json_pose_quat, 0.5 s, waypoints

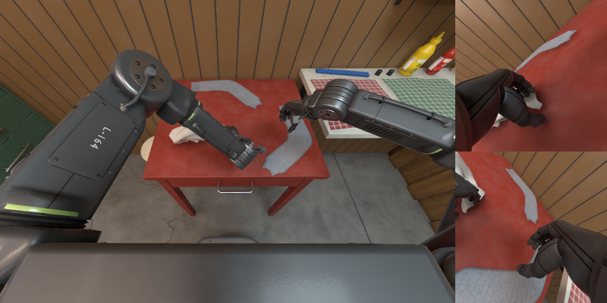R 505 -203 932, 0 0 -100, 97 26 0, 39, tips 13 13 105, 17 66 106, 3 65 105, -10 66 102, -23 68 92. L 518 -15 822, 33 9 -94, -91 -25 -34, 43, tips 13 -12 105, 18 -67 105, 4 -67 105, -10 -68 102, -23 -69 92. Base. Head 0 57. Camera 123 -2 1353, 54 0 -84, 0 -100 0
{"right": {"position": [0.505, -0.203, 0.932], "rotation": [0.001, 0.608, 0.794, 0.000], "gripper": 0.039, "thumb": [0.013, 0.013, 0.105], "index": [0.017, 0.066, 0.106], "middle": [0.003, 0.065, 0.105], "ring": [-0.010, 0.066, 0.102], "little": [-0.023, 0.068, 0.092]}, "left": {"position": [0.518, -0.015, 0.822], "rotation": [0.138, -0.783, 0.597, -0.104], "gripper": 0.043, "thumb": [0.013, -0.012, 0.105], "index": [0.018, -0.067, 0.105], "middle": [0.004, -0.067, 0.105], "ring": [-0.010, -0.068, 0.102], "little": [-0.023, -0.069, 0.092]}, "base": [0.000, 0.000, 0.000], "head": [0.002, 0.999]}

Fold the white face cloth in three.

{"right": {"rotation": [0.001, 0.608, 0.794, -0.001], "gripper": 0.040, "index": [0.018, 0.065, 0.106]}, "left": {"position": [0.523, -0.013, 0.819], "rotation": [0.139, -0.783, 0.598, -0.105], "gripper": 0.025, "thumb": [0.013, -0.026, 0.103], "index": [0.018, -0.059, 0.105], "middle": [0.004, -0.063, 0.105], "ring": [-0.010, -0.060, 0.102], "little": [-0.023, -0.062, 0.092]}, "head": [0.003, 1.000]}
